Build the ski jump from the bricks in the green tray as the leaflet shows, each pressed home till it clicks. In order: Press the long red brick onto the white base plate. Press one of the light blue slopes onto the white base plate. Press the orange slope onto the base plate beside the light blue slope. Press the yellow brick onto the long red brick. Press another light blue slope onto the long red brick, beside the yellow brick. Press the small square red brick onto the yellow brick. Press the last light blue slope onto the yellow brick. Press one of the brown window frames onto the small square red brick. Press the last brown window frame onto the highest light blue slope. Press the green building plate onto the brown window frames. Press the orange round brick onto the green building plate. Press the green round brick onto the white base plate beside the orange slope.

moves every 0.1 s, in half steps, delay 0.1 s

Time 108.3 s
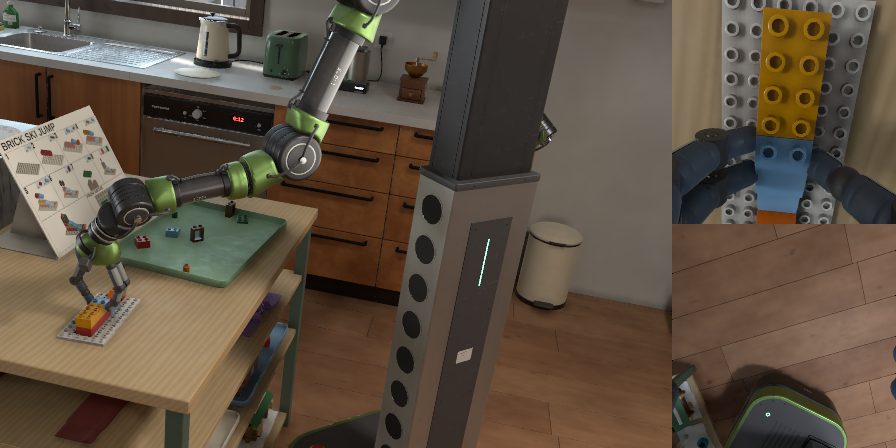C522 R653681788503600507592500460126t500425646i512574647m488574647e619620706 L399694582503600499401504514025t500521644i512478646m488478646e489615618

hold
L502522500
L502510500
L502500500
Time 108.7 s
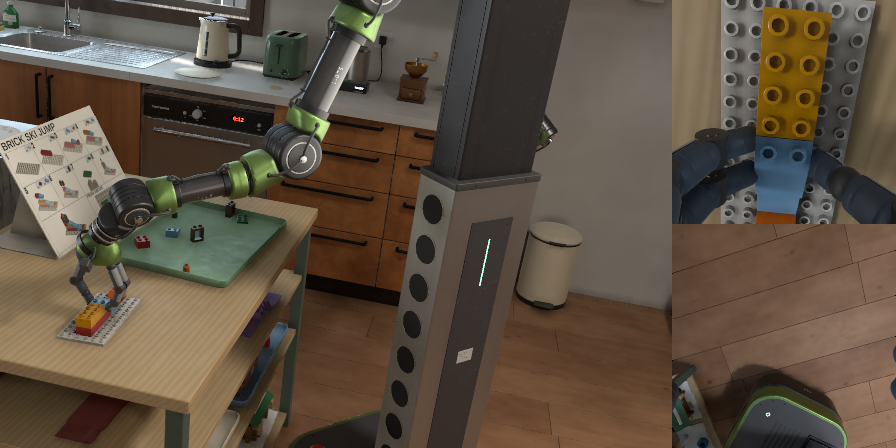C522 R653681788503600506592500460126t500425646i512574647m488574647e619620706 L399694582503600499401503514025t500521644i512478646m488478646e488615618

L502500500
L502500500
hold
hold
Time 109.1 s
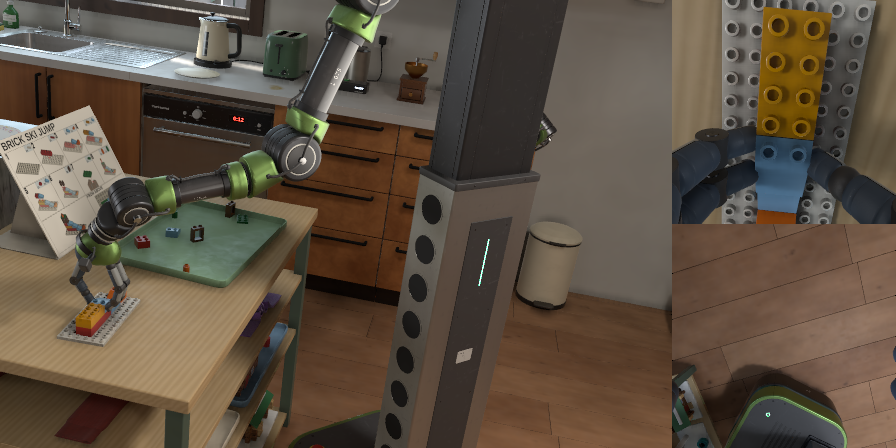C522 R653681788503600507592500460126t500425646i512574647m488574647e619620706 L399694582504600499401504514026t500521644i512478646m488478646e489616618

hold
L502500498t500489496i500510497m500509497
L502498498t500499500i500501500m500501500
Lt500501500i500499500m500499500
Lt500502500i500497500m500497500
Lt500503500i500496500m500496500
Lt500503500
hold
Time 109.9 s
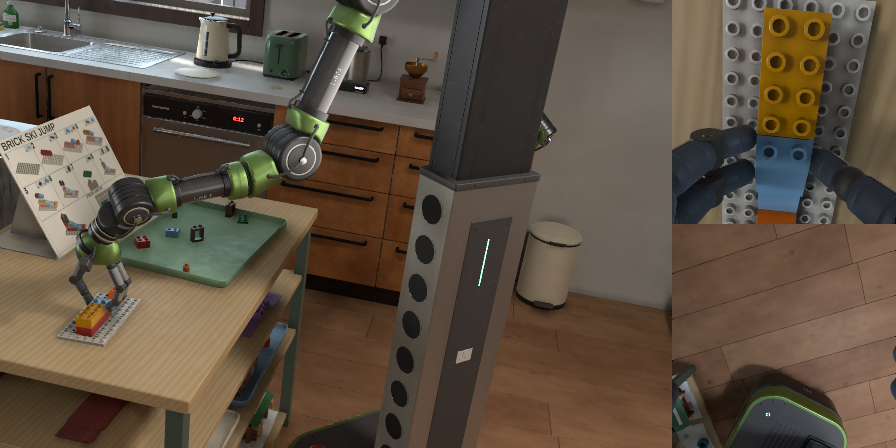C522 R653681788503600507592500460126t500425646i512574647m488574647e619620706 L400694582504600499401504514034t500525645i512474647m488474646e489616618

L500498500t500502500i500498500
Lt500502500m500499500
Lt500502501
Lt500502501m500499500
hold
Lt500501500
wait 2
L502476500t500503500i500497500m500497500
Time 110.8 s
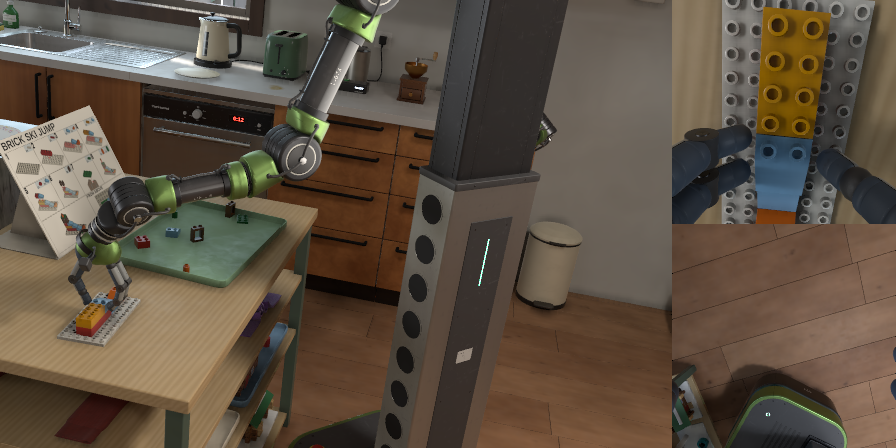C522 R653681788503600507592500460126t500425646i512574647m488574647e619620706 L399694582504600499401504514040t500529645i512472647m488472646e489616618

L503450506500502502500
L503428536497508510500
L504420572494518525500
L508436618488530545500
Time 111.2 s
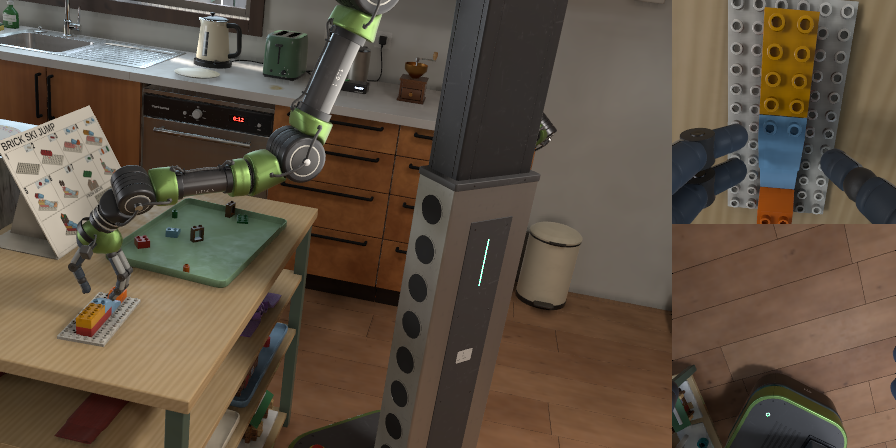C522 R653681787503600507592500460126t500425646i512574647m488574647e619620706 L399687584501600498401501516045t500531645i512470647m488470646e491617619

L511454650483540564500
L512474670483548564500
L513486676487554555500
L509492676491556535500
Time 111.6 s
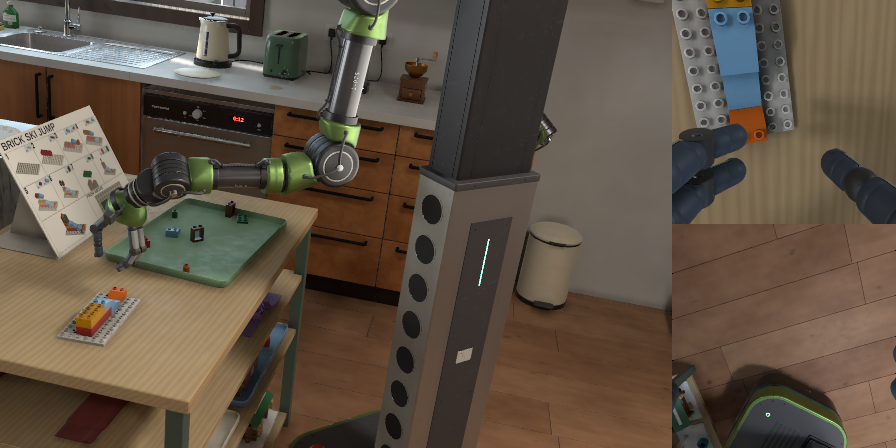C522 R653681788503600506592500460126t500425646i512574647m488574647e619620706 L399679607471595493411475538045t500532645i512469647m488470646e510621630

L505498674494560519500
L501500677496560498500
L499502677496560480500
L497504677494556458500
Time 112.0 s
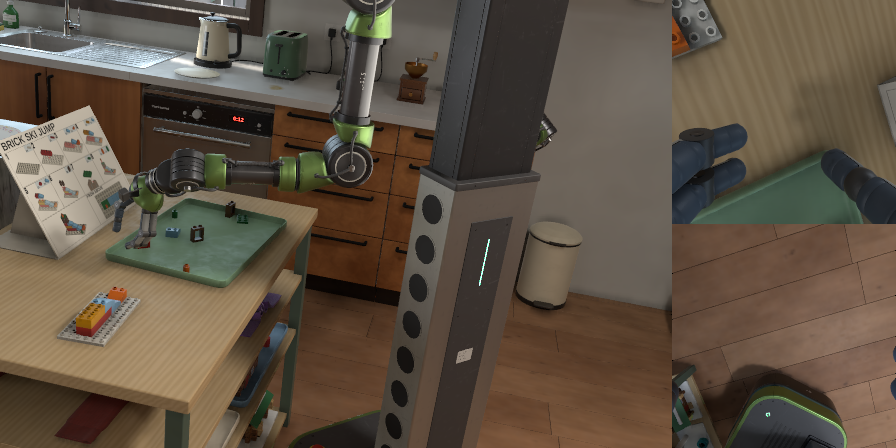C522 R653681788503600506592500460126t500425646i512574647m488574647e619620706 L399679634461592499430470564045t500532645i512469647m488470646e519621633

L497506671491552443500
L497510655489542441500
L497516635488534449500
L501522602491522465500
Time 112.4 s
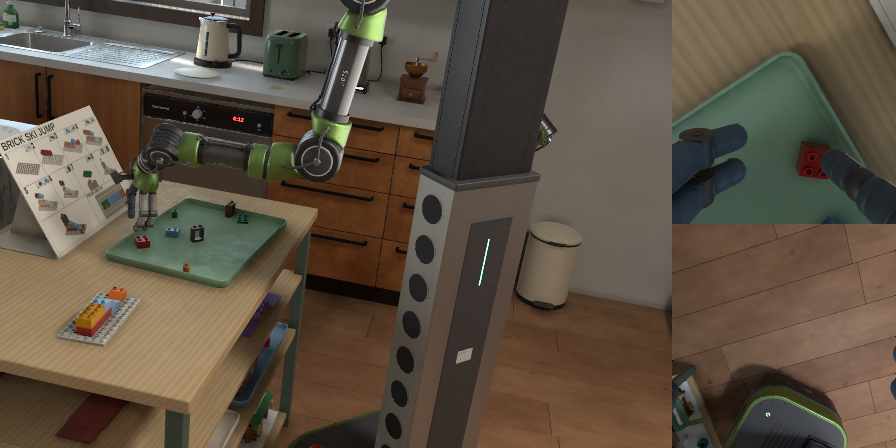C522 R653681788503600506592500460126t500425646i512574647m488574647e619620706 L399680661488599502444491582045t500532645i512469647m488470646e504620634

L500526570494514480500
L503520540499508490500
hold
hold
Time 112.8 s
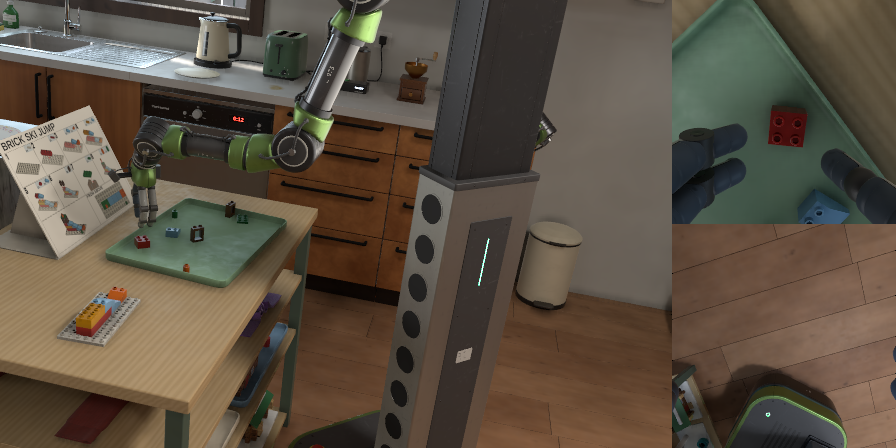C522 R653681788503600507592500460126t500425646i512574647m488574647e619620706 L399684673500600499451500587045t500532645i512469647m488470646e492617638

hold
hold
L500524500t500498500i500503500m500502500
L502548500t500495499i500504499m500504499
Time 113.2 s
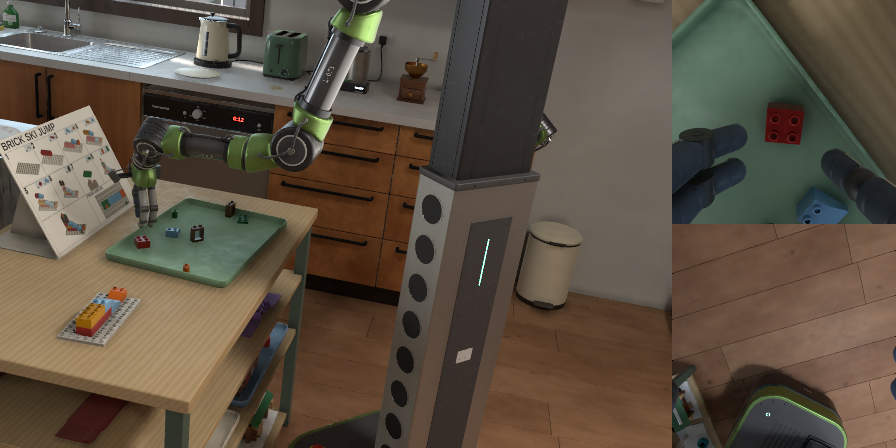C522 R653681788503600507592500460126t500425646i512574647m488574647e619620706 L399685673500600500451500587045t500531645i512470647m488470646e491617639

L502564500t500498500i500502500m500502500
L502564498t500493498i500505499m500505499
L502554498t500501501i500500501m500500501
L502542498t500501500
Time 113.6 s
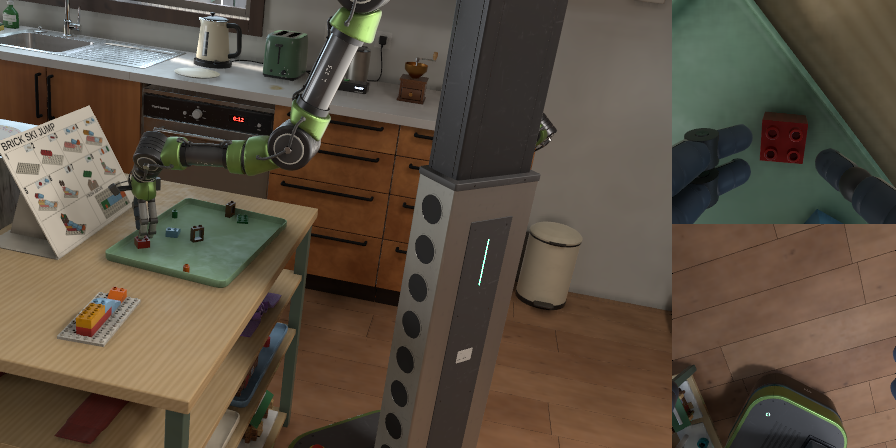C522 R653681788503600506592500460126t500425646i512574647m488574647e619620706 L399694673500600500451500587036t500527645i512473646m488473646e490617639

L502528498t500502501i500499501m500499501
L502520498
hold
hold
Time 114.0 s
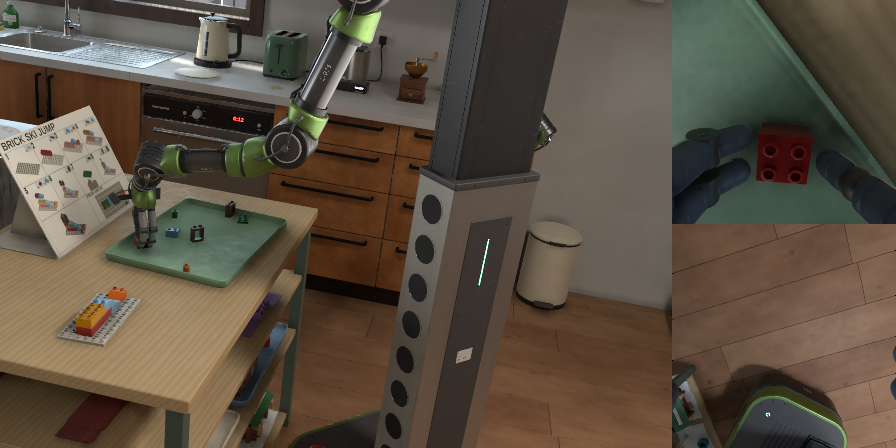C522 R653681788503600507592500460126t500425646i512574647m488574647e619620706 L399699673500600500451500587039t500528645i512473647m488472647e488616639

hold
Lt500496500i500505500m500505500
Lt500490500i500506500m500510500
Lt500495500i500506500m500505500
Lt500495500i500506500m500506500
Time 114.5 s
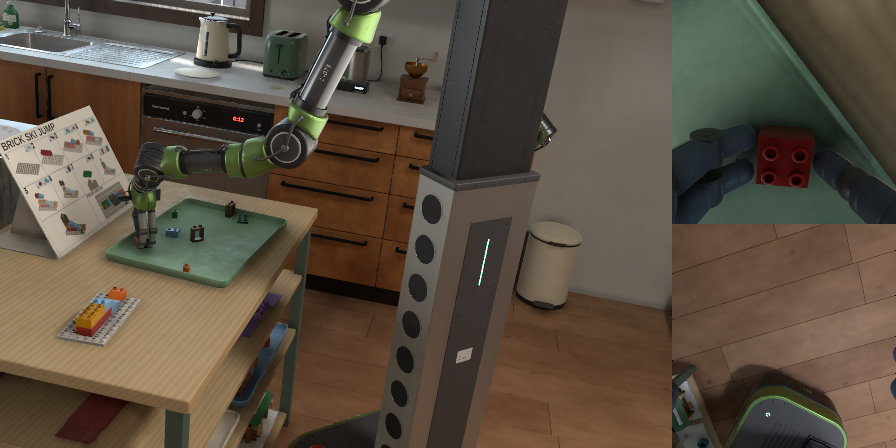C522 R653681788503600507592500460126t500425646i512574647m488574647e619620706 L400699673500600500451500587029t500523646i512476647m488477647e488616639

Lt500496499i500504499m500504499
Lt500487495i500510496m500510496
Lt500480491i500515494m500516494
Lt500478491i500517494m500517494
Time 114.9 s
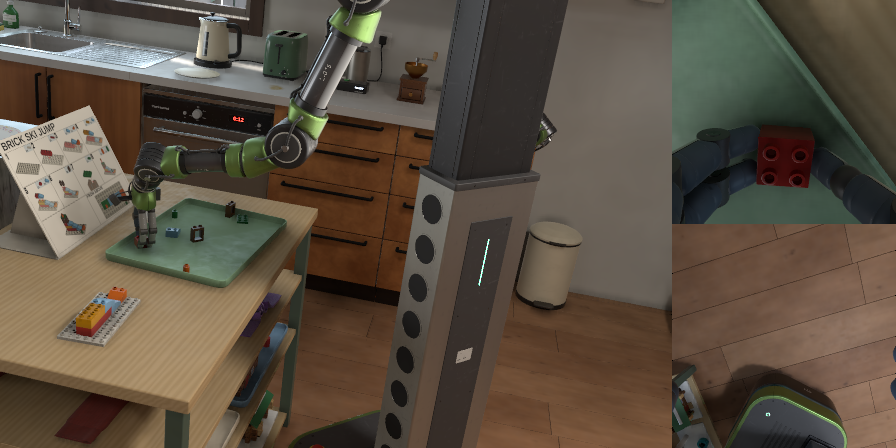C522 R653681788503600507592500460126t500425646i512574647m488574647e619620706 L400699673500600500451500587027t500522645i512478647m488479647e488616639

hold
Lt500480492i500517494m500518494
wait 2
L500476498500502500500
L499452494500508502500
L500422480503528512500
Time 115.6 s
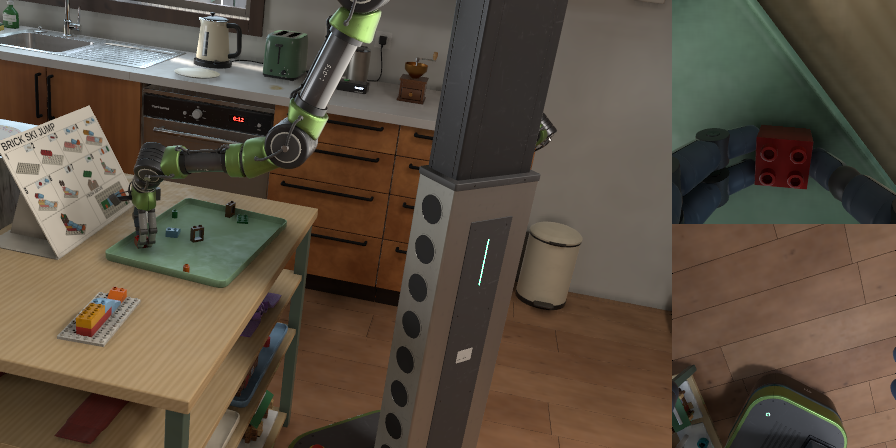C522 R653681788503600507592500460126t500425646i512574647m488574647e619620706 L400699673500600500451500587026t500521645i512478647m488478647e488616639

L503406460504550522500
L505410435501572536500
L505424415498584544500
L504446403490590549500
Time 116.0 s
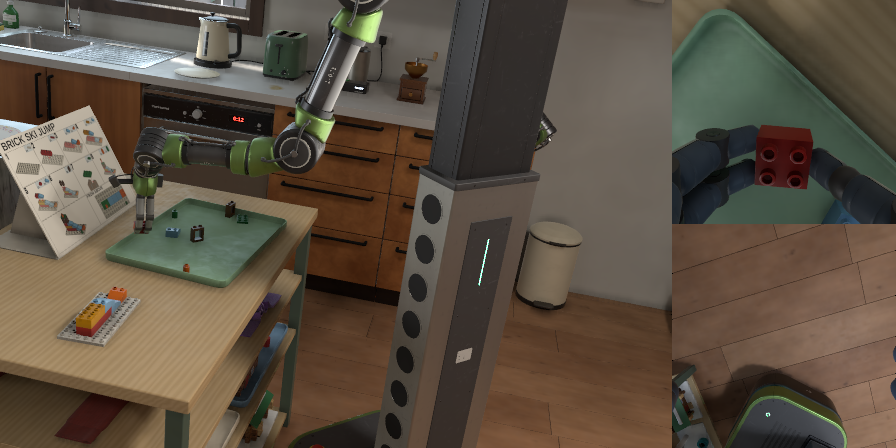C522 R653681788503600506592500460126t500425646i512574647m488574647e619620706 L399686668491600502471496596026t500521645i512478647m488478647e494618636

L501464400482594550500
L499480400472594545500
L500490402465596535500
L498494402456596524500
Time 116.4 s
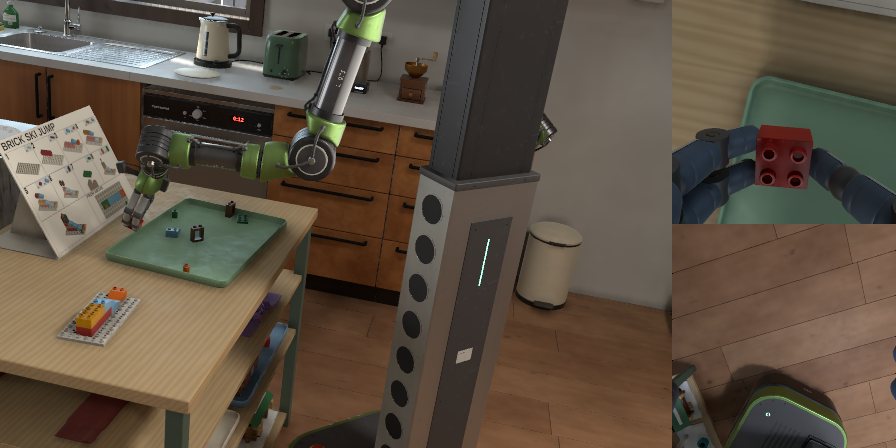C522 R653681788503600507592500460126t500425646i512574647m488574647e619620706 L399679653466594505521503598026t500521645i512478647m488478647e500620633

L498496404451596514500
L498498406448596506500
L500500406446596501500
L498498408446596499500
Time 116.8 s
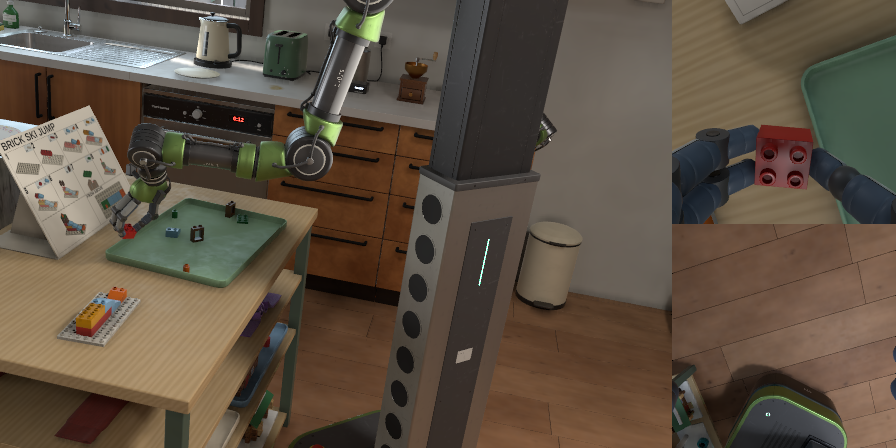C522 R653681788503600506592500460126t500425646i512574647m488574647e619620706 L399678638457590502565529571026t500521645i512478647m488478647e497619631

L498498408446594497500
L498498408446594497500
L498500408443594495500
L498498408443596495500
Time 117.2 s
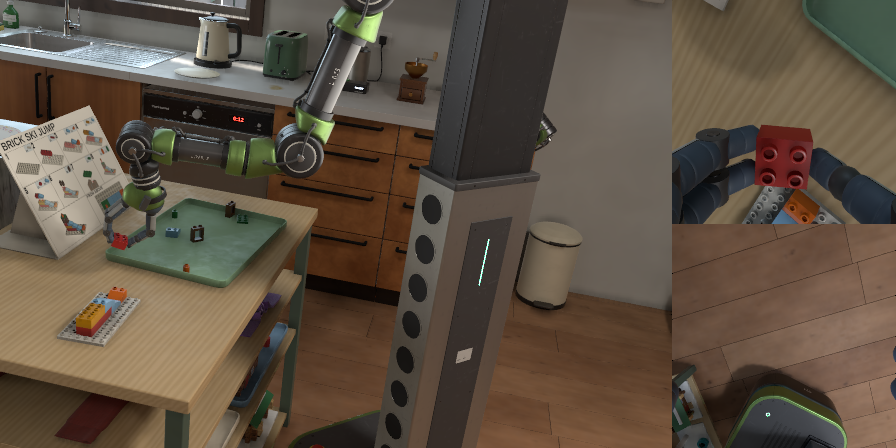C522 R653681788503600507592500460126t500425646i512574647m488574647e619620706 L399678623458591498589542520026t500521645i512478647m488478647e492618630

L496498408443596493500
L496498406445596491500
L496498404445596489500
L496498402450596482500
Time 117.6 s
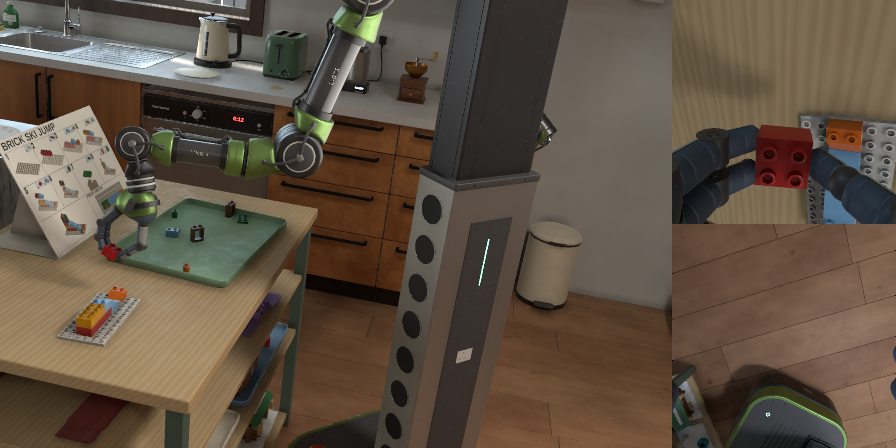C522 R653681788503600507592500460126t500425646i512574647m488574647e619620706 L398678609459591493585536461026t500521645i512478647m488478647e492618630

L495498400456598474500
L493500398467598463500
L493500392476596454500
L492504388488596449500
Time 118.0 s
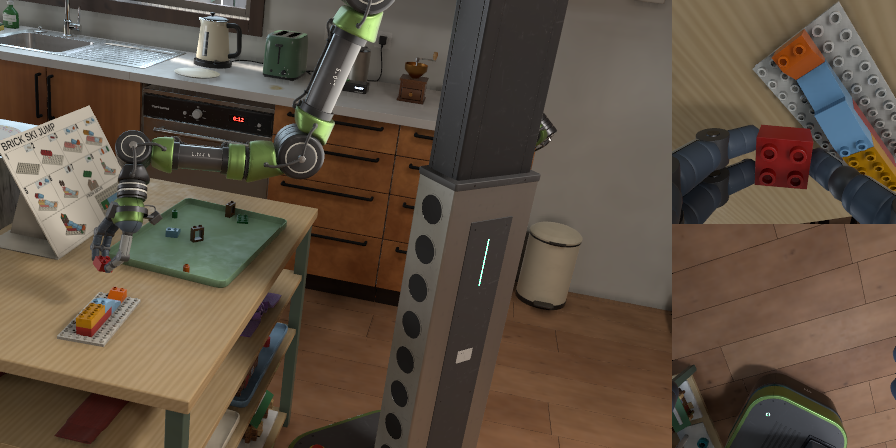C522 R653681788503600506592500460126t500425646i512574647m488574647e619620706 L398678594466594491555512417026t500521645i512478647m488478647e492618628

L494506382496594448500
L494512384502586456500
L495518392507574467500
L499528418506552479500
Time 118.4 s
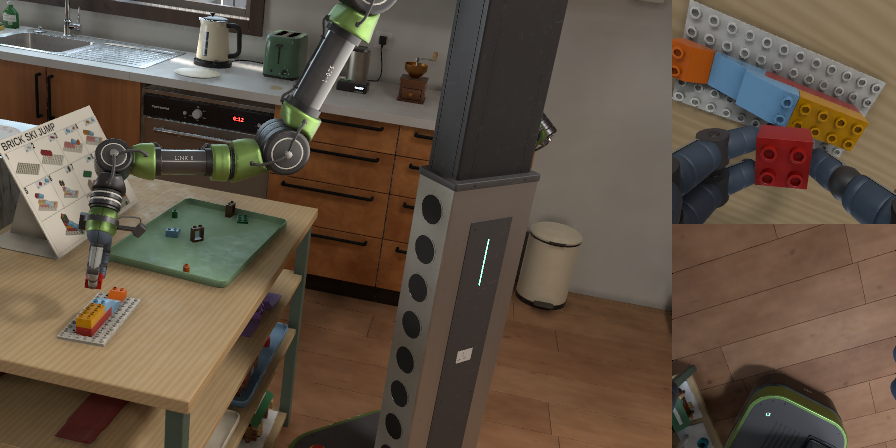C522 R653681788503600507592500460126t500425646i512574647m488574647e619620706 L397680576491600499509500400026t500521645i512478647m488478647e482614621

L501534446503532490500
L502528472
hold
hold
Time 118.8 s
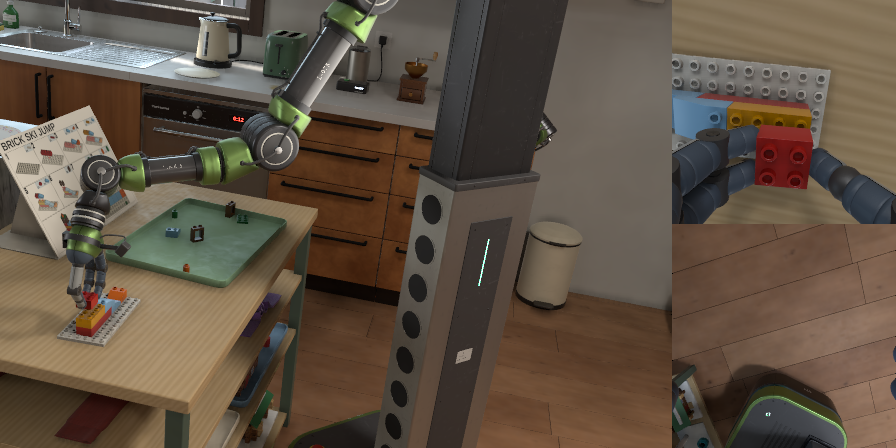C522 R653681787503600507592500460126t500425646i512574647m488574647e619620706 L397685565500600503485503401026t500521645i512478647m488478647e477610615

hold
hold
L502502500
L502504500498502502500
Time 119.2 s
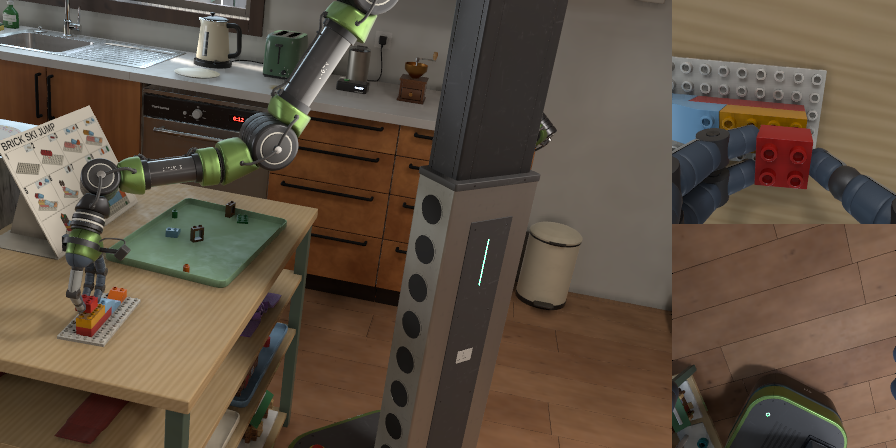C522 R653681788503600507592500460126t500425646i512574647m488574647e619620706 L397685565500600503485503401026t500521645i512478647m488478647e477610615

L502510500
L502514500t500481493m500518493
L502514500500500500500
L502512500
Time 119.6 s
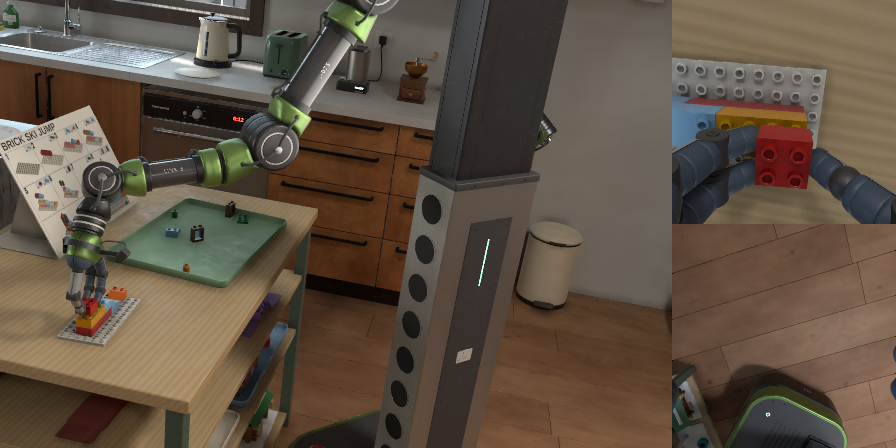C522 R653681788503600507592500460126t500425646i512574647m488574647e619620706 L397687565500600502484502401026t500521645i512478647m488479646e477610615

hold
L502504500
hold
hold
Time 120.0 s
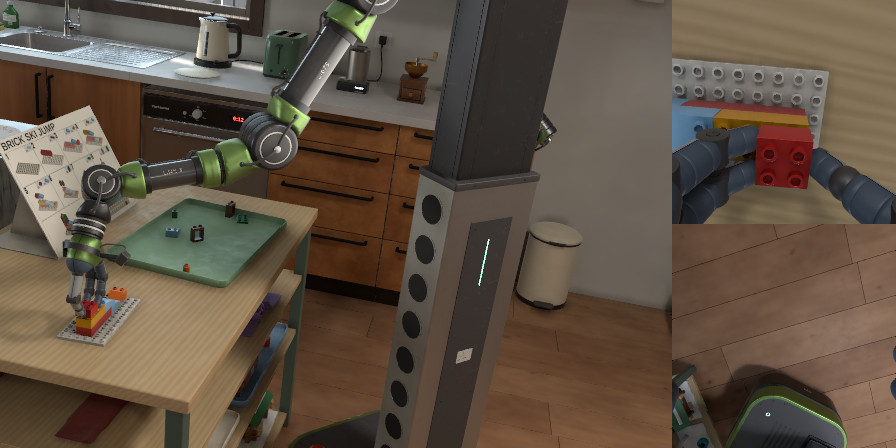C522 R653681788503600507592500460126t500425646i512574647m488574647e619620706 L397688565500600502484502401026t500521645i512478647m488479646e476610615

hold
hold
L502500500
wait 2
L502506500
L502512500
L502518500
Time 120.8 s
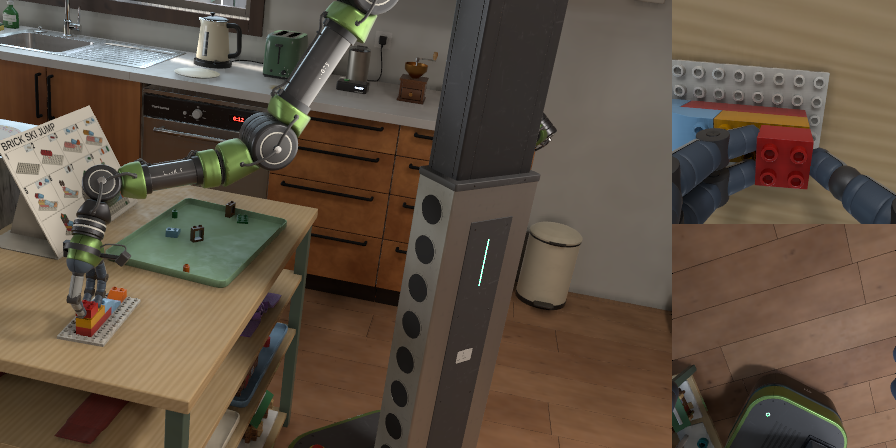C522 R653681788503600507592500460126t500425646i512574647m488574647e619620706 L397689565500600502484502401026t500521645i512478647m488479646e477610615

L502522500
L502522500
L502518500
L502512500
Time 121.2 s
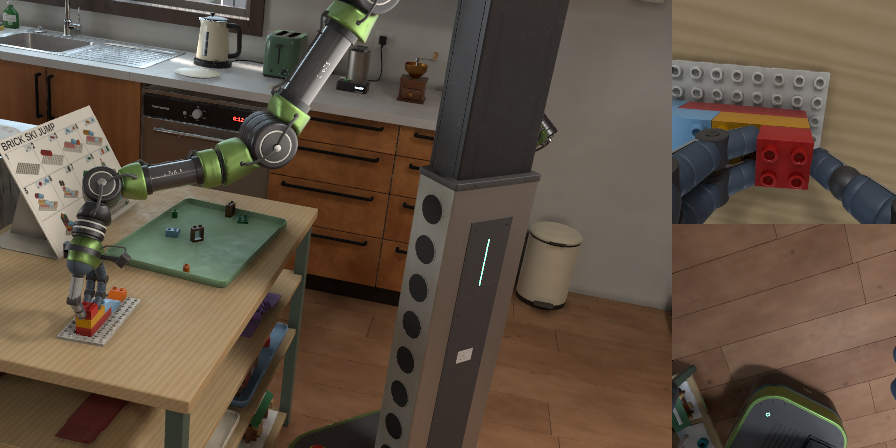C522 R653681788503600506592500460126t500425646i512574647m488574647e619620706 L397689565499600502484502401026t500521645i512479646m488479646e476609614

L502504500
hold
hold
hold
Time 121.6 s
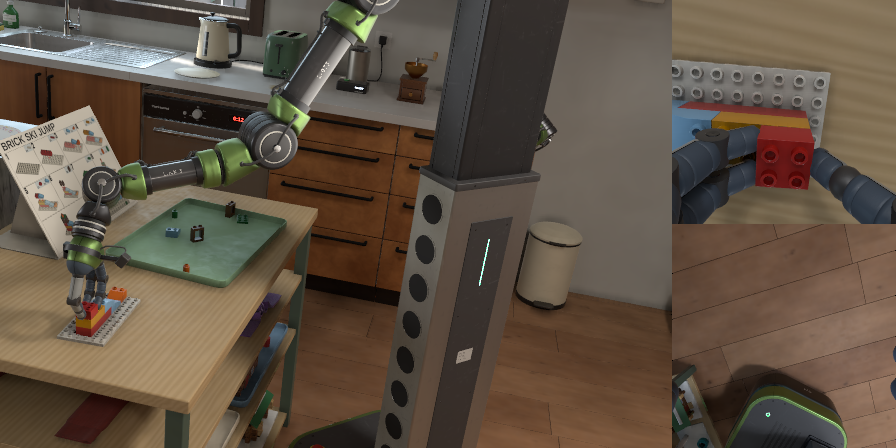C522 R653681788503600507592500460126t500425646i512574647m488574647e619620706 L397689565500600502484502401026t500521645i512479646m488479646e476610615

hold
L504502500t500485495i500513496m500513496
L502500500t500495499i500504499m500505499
Lt500501500i500499500m500499500
Lt500502500i500498500m500498500
Lt500503500i500497500m500497500
hold
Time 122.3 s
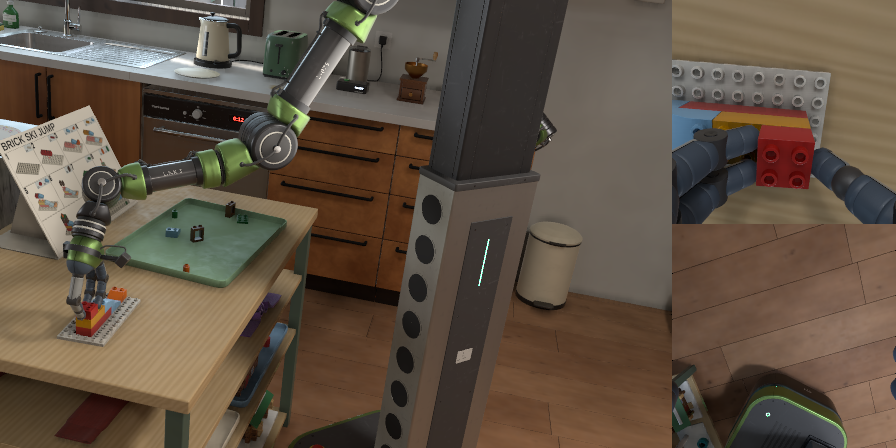C522 R653681788503600507592500460126t500425646i512574647m488574647e619620706 L397689565500600502484502401030t500524645i512477646m488477646e476610615

hold
Li500498500m500498500
L502494500i500498500m500498500
L502486500m500497500
L502480500
L502476498t500501500
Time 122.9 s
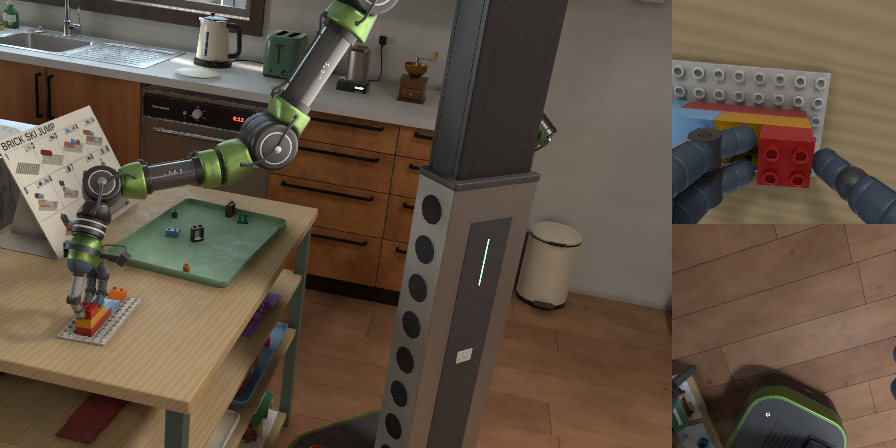C522 R653681788503600507592500460126t500425646i512574647m488574647e619620706 L397688566500600502484502401034t500526645i512475646m488475646e477610615

L502476498
L502478500t500499501i500502501m500503501
L502484504498498500500t500495499i500502500m500503500
L503490506496498500500t500498500i500502500m500502500
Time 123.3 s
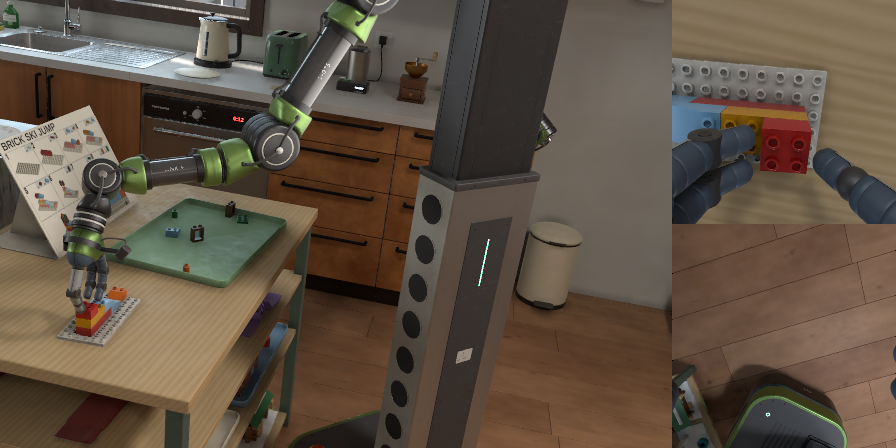C522 R653681788503600507592500460126t500425646i512574647m488574647e619620706 L397685565500600502485502401034t500526646i512475646m488475646e477611615

L503496506t500494498i500504499m500504499
L500498504496498500500t500501500i500501500m500501500
hold
Lt500499501i500502501m500502501
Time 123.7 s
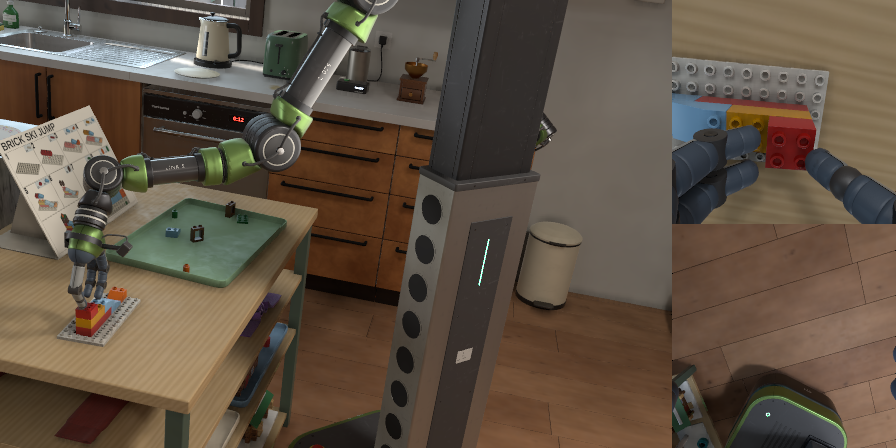C522 R653681788503600507592500460126t500425646i512574647m488574647e619620706 L397684566500600500486500401028t500522644i512477646m488477646e478611616

L502498498t500497501i500504501m500504501
hold
Lt500496500i500505500m500505500
Lt500495500i500506500m500506500
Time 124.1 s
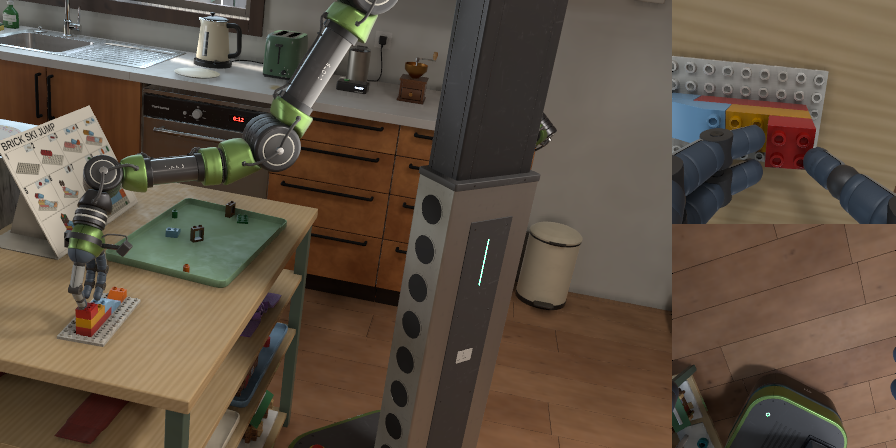C522 R653681788503600507592500460126t500425646i512574647m488574647e619620706 L397684566500600500486500401022t500520645i512481647m488481647e478611616

Lt500495500i500506500m500506500
Lt500495500i500505500m500506500
Lt500495500i500506500m500506500
Lt500495500i500506500m500506500
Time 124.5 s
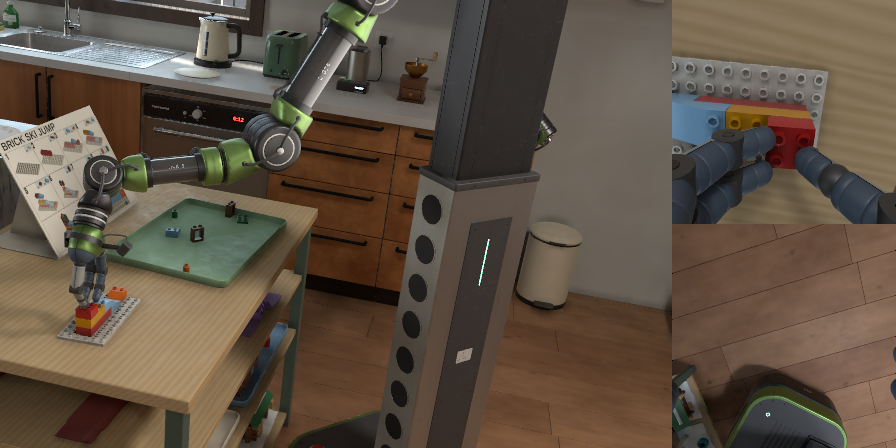C522 R653681788503600507592500460126t500425646i512574647m488574647e619620706 L397684566500600500486500401011t500515645i512487647m488487647e478611616

Lt500501500i500506500m500506500
Lt500499499i500502499m500502499
Lt500495497i500504497m500505497
Lt500494498i500503498
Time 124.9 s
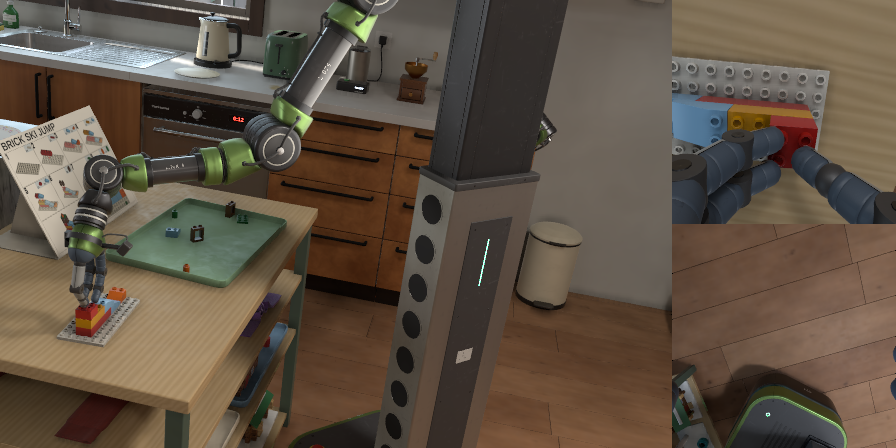C522 R653681788503600507592500460126t500425646i512574647m488574647e619620706 L397684566500600500486500401003t500512645i512492646m488492646e478611616

L502504500
L502510500t500497499
L502512500t500504502i500498502m500497502
Lt500500502i500501502m500501502
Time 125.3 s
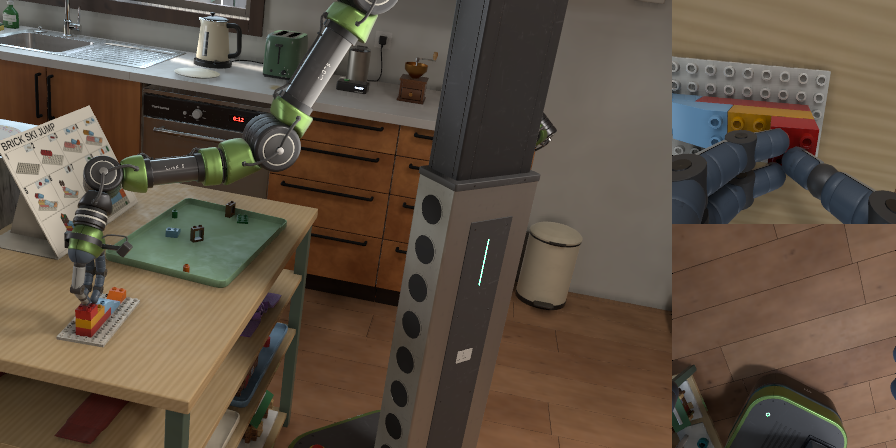C522 R653681788503600507592500460126t500425646i512574647m488574647e619620706 L397685566500600500486500401000t500507643i512494645m488494645e478611616

L502498498
Lt500498501i500502501m500502501
L500500498t500499500i500501500m500501500
Lt500490496i500507497m500507497
